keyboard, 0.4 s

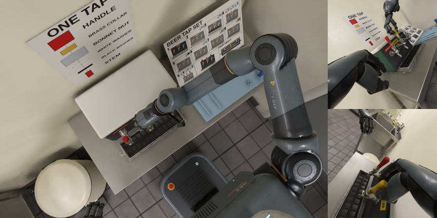R -60 1046 145, 0 100 2, -91 0 -42, 24, tips 16 26 123, 25 66 124, 6 66 124, -13 41 59. L -258 1130 -201, 6 84 53, -6 53 -84, 22, tips 17 -27 123, 25 -66 124, 6 -66 125, -14 -66 121. Base. Camera 2107, 0 98 19, 100 0 0

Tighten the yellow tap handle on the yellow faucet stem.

R> d1 f1 q48 x7 thumb 0 6 0 index 0 -4 0 middle 0 -5 0 ring 0 -1 5
